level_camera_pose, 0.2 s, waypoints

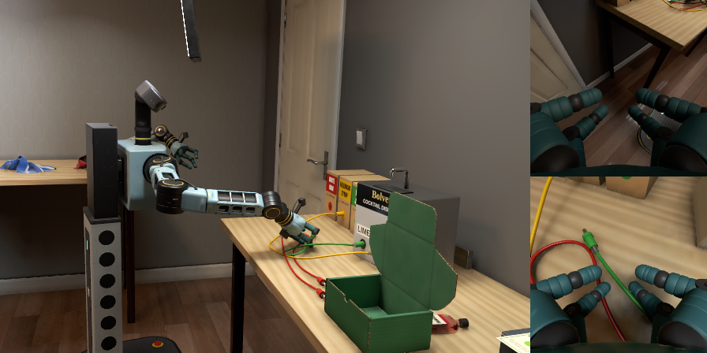R 164 518 1667, 60 62 51, 65 0 -76, 33, tips 19 -25 109, 19 25 109, -19 21 132, -19 -19 130. L -317 392 2363, 74 57 -36, -44 0 -90, 34, tips 19 25 110, 19 -25 109, -19 -21 131, -19 21 131. Base. Camera 546, 1 18 98, 100 -4 0
R541630667560562551565500424033t500500500i500500500m500500500r500500500 L421598841574557464456500410034t500500500i500500500m500500500r500500500 B500500500

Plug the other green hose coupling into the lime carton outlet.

R543630672553559561575500434033i500500499m500499500r500498501 L421598841574557464456500410033m500499500r500501499
